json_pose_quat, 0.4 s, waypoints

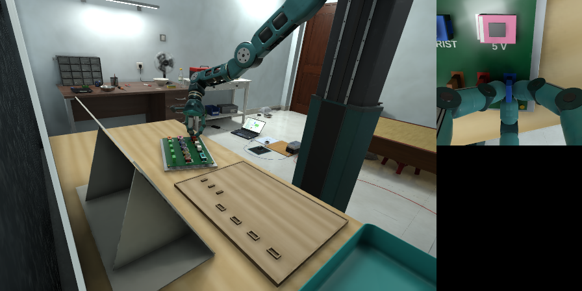R 371 -330 37, 0 6 -100, -60 -80 -5, 7, tips 0 -12 151, 11 6 151, -10 6 152. Base. Camera 681 582 400, -40 -83 -39, -91 41 7
{"arm": {"position": [0.371, -0.330, 0.037], "rotation": [0.027, -0.948, 0.316, 0.009], "gripper": 0.007, "thumb": [0.000, -0.012, 0.151], "index": [0.011, 0.006, 0.151], "middle": [-0.010, 0.006, 0.152]}, "base": [0.000, 0.000, 0.000]}

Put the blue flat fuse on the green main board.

{"arm": {"position": [0.371, -0.330, 0.042], "thumb": [0.000, -0.012, 0.150], "index": [0.010, 0.006, 0.152]}}
